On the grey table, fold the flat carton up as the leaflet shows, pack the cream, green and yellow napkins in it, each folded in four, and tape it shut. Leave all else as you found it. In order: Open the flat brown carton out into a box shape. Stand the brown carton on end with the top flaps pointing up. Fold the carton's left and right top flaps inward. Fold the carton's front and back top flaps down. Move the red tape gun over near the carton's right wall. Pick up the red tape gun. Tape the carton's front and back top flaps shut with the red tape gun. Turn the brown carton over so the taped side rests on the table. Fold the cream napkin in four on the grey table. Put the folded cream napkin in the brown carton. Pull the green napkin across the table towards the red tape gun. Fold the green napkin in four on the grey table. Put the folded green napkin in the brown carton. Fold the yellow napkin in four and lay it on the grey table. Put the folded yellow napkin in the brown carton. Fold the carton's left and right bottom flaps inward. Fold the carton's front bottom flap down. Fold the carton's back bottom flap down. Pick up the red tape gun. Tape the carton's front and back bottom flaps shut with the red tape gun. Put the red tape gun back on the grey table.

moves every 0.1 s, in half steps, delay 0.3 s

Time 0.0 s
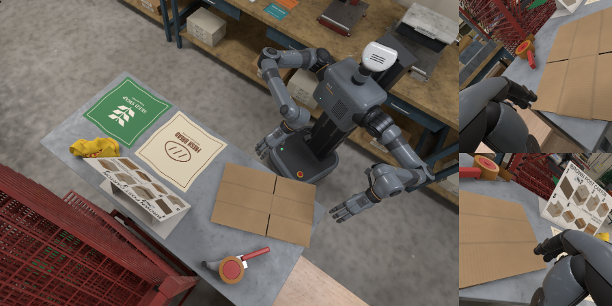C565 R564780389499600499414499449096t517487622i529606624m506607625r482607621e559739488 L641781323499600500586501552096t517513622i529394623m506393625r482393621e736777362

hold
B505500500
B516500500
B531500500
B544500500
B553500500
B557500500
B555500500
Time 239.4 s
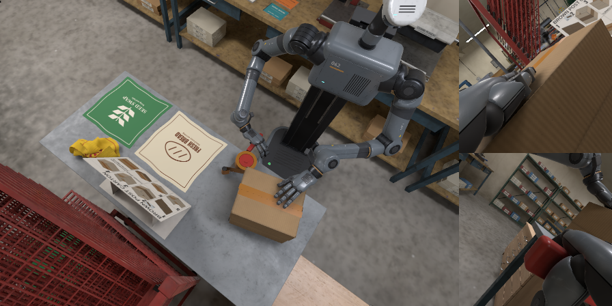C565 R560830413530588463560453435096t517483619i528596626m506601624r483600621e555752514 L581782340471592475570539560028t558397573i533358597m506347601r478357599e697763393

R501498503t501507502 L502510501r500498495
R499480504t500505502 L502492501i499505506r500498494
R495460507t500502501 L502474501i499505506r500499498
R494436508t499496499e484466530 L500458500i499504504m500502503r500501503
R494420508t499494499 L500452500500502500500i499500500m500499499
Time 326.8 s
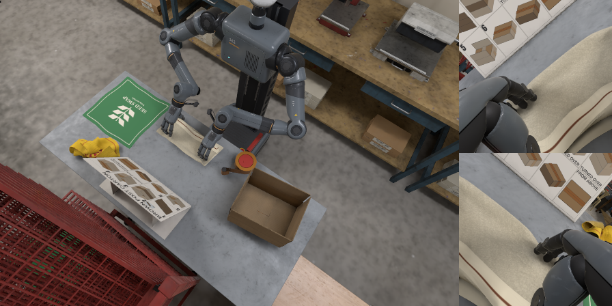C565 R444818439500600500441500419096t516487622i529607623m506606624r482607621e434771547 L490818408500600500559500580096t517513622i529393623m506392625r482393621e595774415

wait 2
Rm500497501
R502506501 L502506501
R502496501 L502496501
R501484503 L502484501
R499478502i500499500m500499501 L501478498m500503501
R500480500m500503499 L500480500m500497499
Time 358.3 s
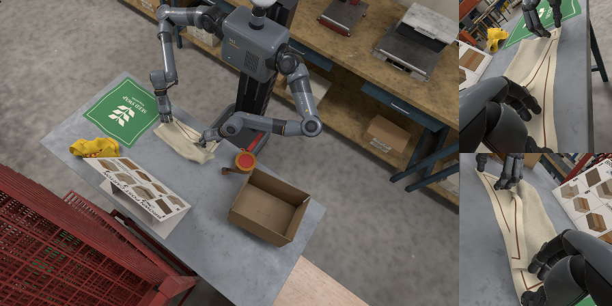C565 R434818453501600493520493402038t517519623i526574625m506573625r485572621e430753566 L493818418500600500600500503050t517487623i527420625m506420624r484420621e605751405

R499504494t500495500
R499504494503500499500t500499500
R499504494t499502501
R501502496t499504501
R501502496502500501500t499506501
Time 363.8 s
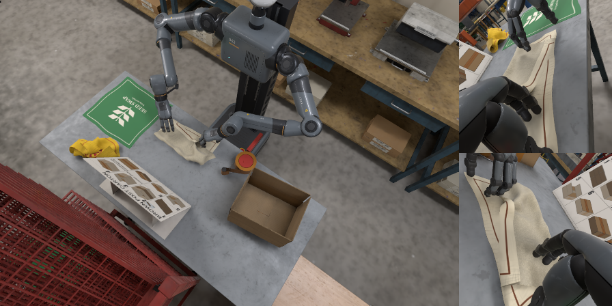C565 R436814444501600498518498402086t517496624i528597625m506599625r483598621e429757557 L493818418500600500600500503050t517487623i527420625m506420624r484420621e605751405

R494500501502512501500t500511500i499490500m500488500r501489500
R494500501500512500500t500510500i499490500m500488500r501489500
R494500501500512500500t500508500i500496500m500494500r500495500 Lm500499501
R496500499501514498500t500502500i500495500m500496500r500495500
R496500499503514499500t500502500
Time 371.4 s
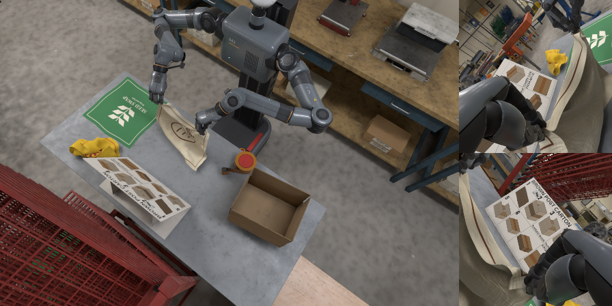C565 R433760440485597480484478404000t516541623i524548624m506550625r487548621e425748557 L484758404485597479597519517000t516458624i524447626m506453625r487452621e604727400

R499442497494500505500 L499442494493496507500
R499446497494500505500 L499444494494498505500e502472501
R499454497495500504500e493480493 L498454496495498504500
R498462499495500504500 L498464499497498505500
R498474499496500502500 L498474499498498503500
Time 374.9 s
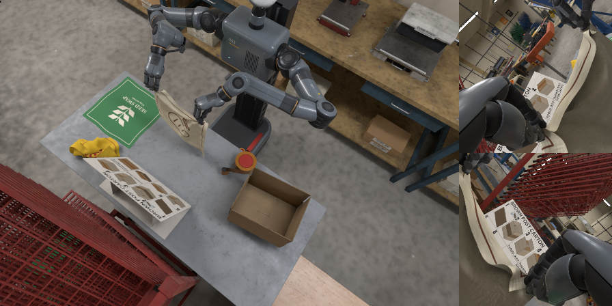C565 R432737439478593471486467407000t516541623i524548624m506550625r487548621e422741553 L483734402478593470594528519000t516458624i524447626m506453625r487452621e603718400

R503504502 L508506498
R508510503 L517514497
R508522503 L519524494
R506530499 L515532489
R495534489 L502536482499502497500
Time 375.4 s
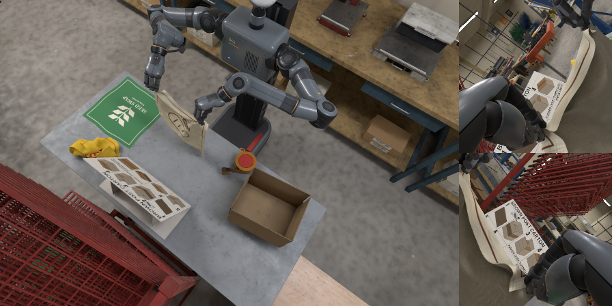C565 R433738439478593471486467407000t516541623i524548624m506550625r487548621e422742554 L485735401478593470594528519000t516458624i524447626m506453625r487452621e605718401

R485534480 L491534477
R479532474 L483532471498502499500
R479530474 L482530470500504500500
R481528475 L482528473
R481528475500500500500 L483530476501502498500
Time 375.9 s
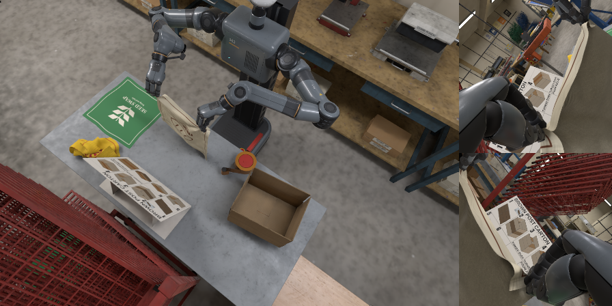C565 R431745436478593471486467407000t516541623i524548624m506550625r487548621e423745554 L485743397479593470594528518000t516458624i524447626m506453625r487452621e607721401

R481530475501500498500 L481532475502502497500
R479530474504500498500 L479530474502502497500
R479530474505500496500 L482530473503502495500
R482530473 L482530473505502496500
R483530476502500497500 L483530476504502498500
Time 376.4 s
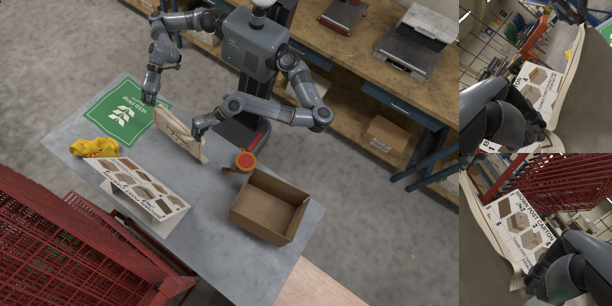C565 R425754428479594472485469406000t516541623i524548624m506550625r487548621e423749548 L479752389480594472595525516000t516458624i524447626m506453625r487452621e602727399

R483530476504500498500 L483530476502502497500
R481530475504500498500 L481530475502502497500
R481530475504500498500 L481530475502502497500
R481530475502500497500 L481530475502504497500
R483530476502500497500 L481530475504502498500
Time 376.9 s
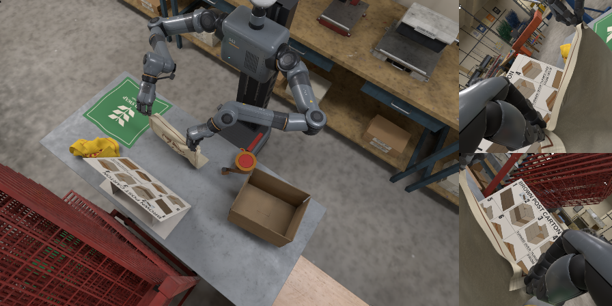C565 R421763421482595476485473405000t516541623i524548624m506550625r487548621e423752541 L475761382483595476597521515000t516458624i524447626m506453625r487452621e596730398

R481532478504500498500 L483532476504500498500
R483530476504500498500 L483532476504500498500
R483530476504500498500 L483530476504500498500
R483530476504500498500 L483530476504500498500
R483532476505500496500 L483532476502500497500e477504499
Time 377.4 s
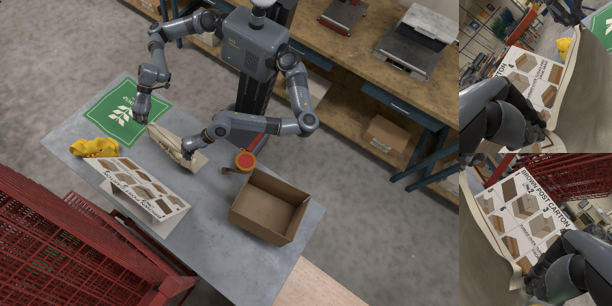C565 R416771415485597480484477404000t516541623i524548624m506550625r487548621e423755535 L470769375485597479597518514000t515458624i524447626m506453625r487452621e590734397

R483532476503500495500 L483534476503500495500
R483532476502500497500 L483532476505500496500
R481532478504500498500 L484530477504500498500
R485526480504500498500 L486526481504500498500
R489520485 L489520485
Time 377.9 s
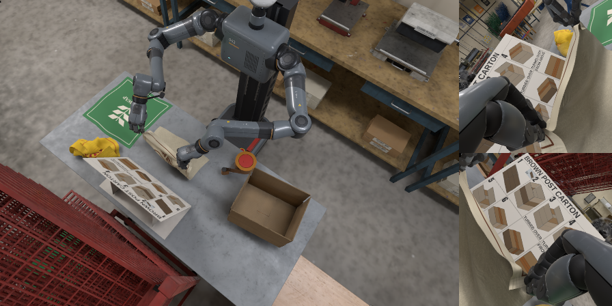C565 R411780408488598484483482403000t516541623i524548624m506550625r487548621e424757528 L465778369489598483598514514000t515458624i524447626m506453625r487452621e582736397

R492514490501500498500 L492514490501500498500
R495510494 L495510494
hold
hold
hold
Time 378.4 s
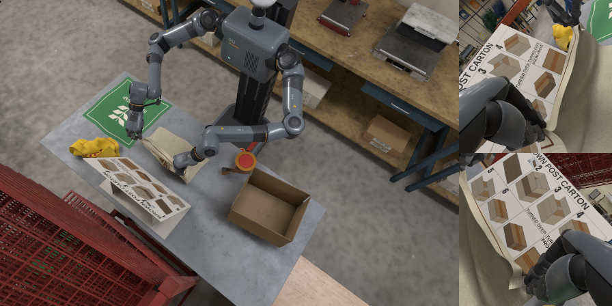C565 R408785404490599486483485403000t516542623i524548624m506550625r487548621e425757523 L462783365490598486598512515000t515458624i524447626m506453625r487452621e578738397

L501500498
R500500500
hold
hold
hold
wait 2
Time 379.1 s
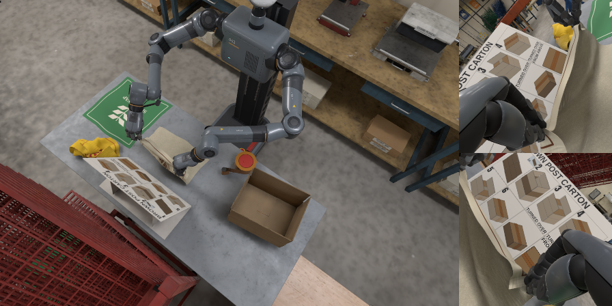C565 R408786404490599486483484403000t516542623i524548624m506550625r487548621e425757523 L462784365490598485598512515000t515458624i524447626m506453625r487452621e577738397

R504500508 L506500509
R510502517503500499500 L512502518503500499500
R513504526 L518504527
R516506530501500498500 L522506532501500498500
R517510531502500497500 L521510534502500497500
R517512531 L522514532
R517516529504500498500 L520516531504500498500
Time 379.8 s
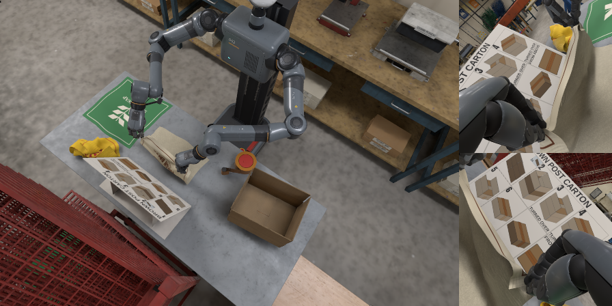C565 R411787409491599487483486402000t516542623i524548624m506550626r487548621e425758528 L465785370491599487598511515000t515458624i524447626m506453625r487452621e582739397

R517518529 L520516531
R516520526504500498500 L518518530504500498500
R515524525504500498500 L518524530504500498500
R513526524504500498500 L516528526505500496500
R512528521504500498500 L515528525e511504502
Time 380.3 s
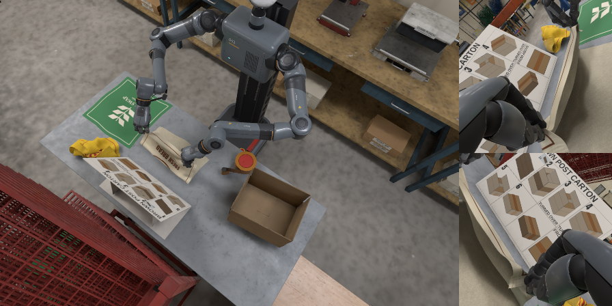C565 R415791417492599490483489402000t516542623i524548624m506550626r487548621e425760535 L471789378492599489598509515000t515458624i524447626m506453625r487452621e588741398

R512530521505500496500 L515530525502500497500
R512532521 L513530524502500497500
R511532520502500497500 L514532522504500498500
R509530518504500498500 L514532522504500498500
R511530520505500496500 L514532522505500496500
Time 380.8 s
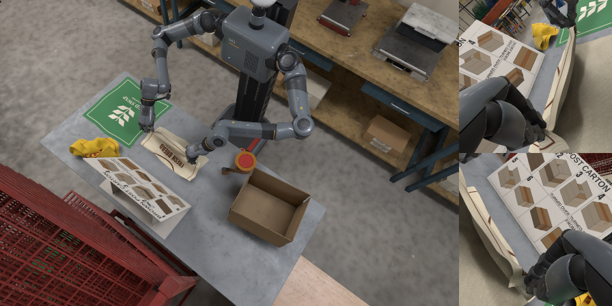C565 R419799423495600493483492402000t516542623i524548624m506550626r487548621e427762540 L475797385495600492599506515000t515458624i524447626m506453625r487452621e591743399

R512530518505500496500e501500513 L512532521505500496500
R512530518505500496500 L512532521505500496500
R510526517505500496500 L512532521505500496500
R509530516505500496500 L510534517505500496500
R506534509505500496500 L508536510505500496500
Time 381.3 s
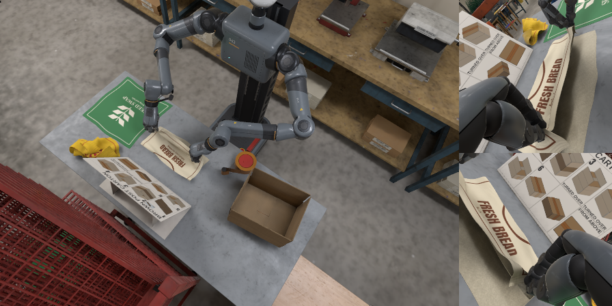C565 R422808428498600497483497402000t516542623i524548624m506551626r487548621e428763544 L478806391498600497599502516000t515458624i524447626m506453625r487452621e593747400

R502530504 L504534505
R502524501 L502528501
R502518501 L500518500
R502512501 L500512500
hold
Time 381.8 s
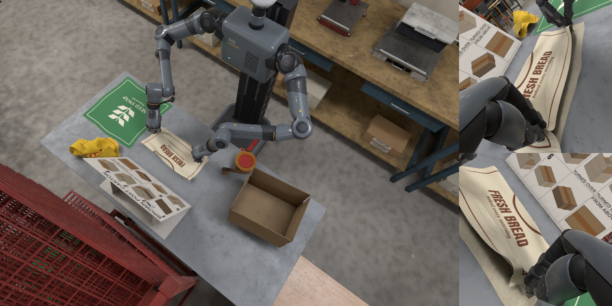C565 R423816430500600500482501402000t516542623i524548624m506551626r487548621e429765544 L480815394500600500599500516000t515458624i524447626m506453625r487452621e593751401

hold
hold
R499500504t504521490i499488494m500493495r500502500 L504502501t504477489i499516493m500505496r500498500
R500500510t502505497i500502500m500505499r499508500 L509502501t502494496i500502498m500494499r499489501
R500500510t501485501i502518501m500514500r498517500 L512500501t501514500i501486500m500484501r498477502
R502500508t501478501i502521500m500517499r498519500 L509500501t502519500i502480499m500475502r498483500
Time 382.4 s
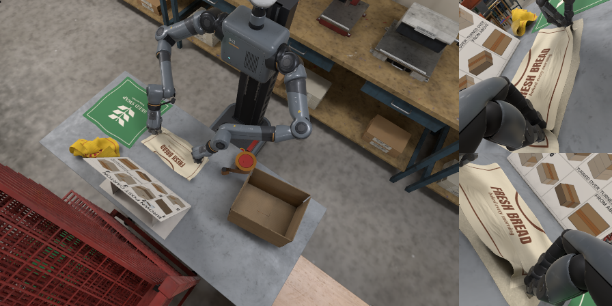C565 R423817430500600500483500402000t516542623i524548624m506551626r487548621e430765545 L480816394500600500599500516000t515458624i524447626m506453625r487452621e593752402

R504500505i502519500m500513499r499513500 L506498502t502523500i502480499m500482500
R502500504t500489500m500510500r499510500 L506498502t500513500i501490499m500490499r499494498
R501500506 L504500501t500505500i500497500m500497499
R501500506t500499500m500503500 L504500501
Lt500499500r500498500
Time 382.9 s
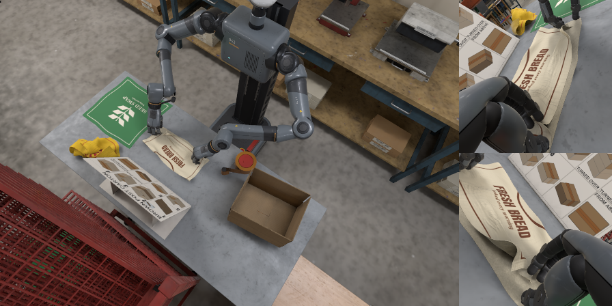C565 R424817433500600500483500402030t517523624i526570625m506568624r486568621e430765547 L482817394500600500599500516032t517478623i526428624m506429625r486432621e595751402

R499500502 Li500501500
hold
R500498500 L500498500
R502488501 L500488500
R502476501 L502476501
R500466500 L502466501
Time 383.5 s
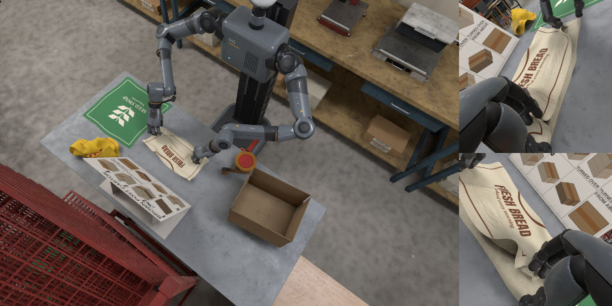C565 R424817434500600500482500402035t517521624i526572625m506572624r485573621e430765548 L483817394500600500599500516035t517479623i526427625m506428625r485427621e595751402

R500462500 L500460500e503474492
R500462500 L500462500
R500464500 L500466500
R500474500 L500476500
R500484500 L500484500
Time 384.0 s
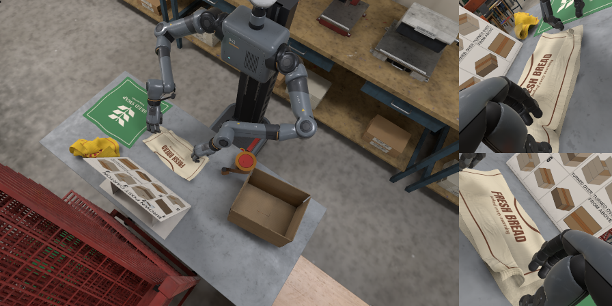C565 R424810434500600500483500402035t517521624i526572625m506572624r485573621e428761548 L483809394500600500599500516035t517479623i526428625m506428625r485427621e596746401

R500494500
hold
hold
R500496500 L500496500
R500484500e498482499 L500484500e500482500
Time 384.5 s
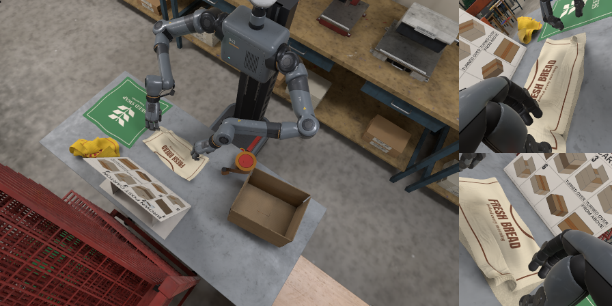C565 R424805434500600500482500402035t517521624i526572625m506572624r485573621e427760548 L483804394500600500599500516035t517479623i526428625m506428625r485427621e597744400

R500468500e500466500 L500468500e500466500
R500456500e500456500 L500454500e500456500
R502448501e498454499 L502448501e501452498
R500450500e498456499 L500452500e501454498
R500456500e500458500 L500458500e500460500
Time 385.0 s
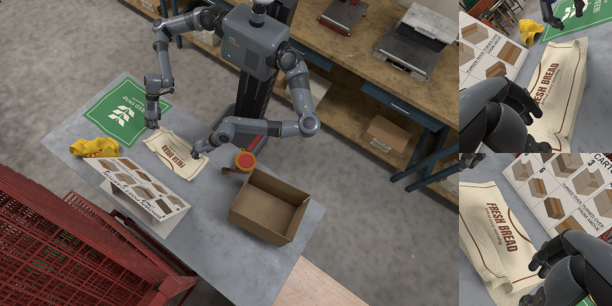C565 R424800434500600500482500402035t517521624i526572625m506572624r485573621e427756548 L483799394500600500599500516035t517479623i526428625m506428625r485427621e597740400

R500458500e500458500 L500458500e500460500
R500460500e500458500 L500458500e500458500
R500460500e500460500 L502460501e500460500
R500462500e500460500 L500462500e500460500
R500468500e503464499 L500470500e499464502
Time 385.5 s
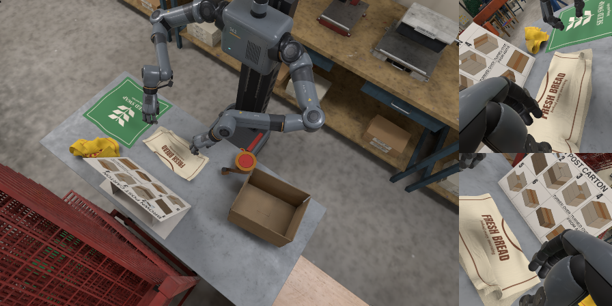C565 R424786434500600500482500402035t517521624i526572625m506572624r485573621e427742548 L483785394500600500599500516035t517479623i526428625m506428625r485427621e597726400

R500484500e503476499 L500484500e499476502
hold
hold
hold
hold
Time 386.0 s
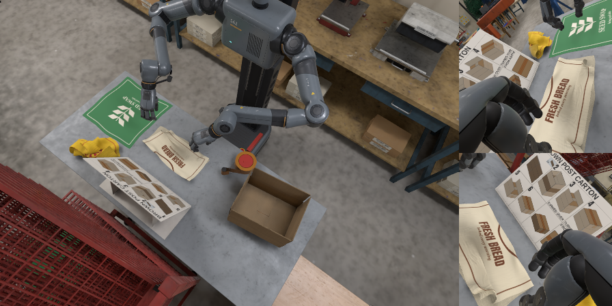C565 R424780434500600500482500402035t517521624i526572625m506572624r485573621e427735548 L483779394500600500599500516035t517479623i526428625m506428625r485427621e597719400

hold
B506500500
B519500500
B533500500
B540500499
B537500499
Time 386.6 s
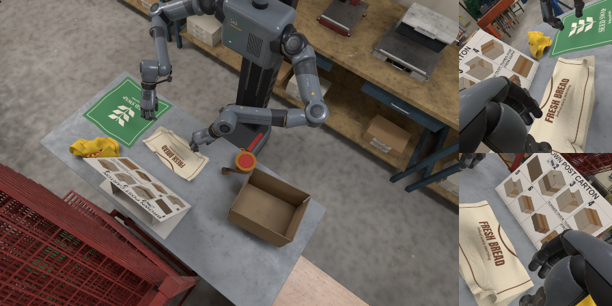C565 R423779433500600500482500402035t517521624i526572625m506572624r485573621e425735545 L483779394500600500599500516035t517479623i526428625m506428625r485427621e595719398

B524500500
hold
hold
R514488519
hold
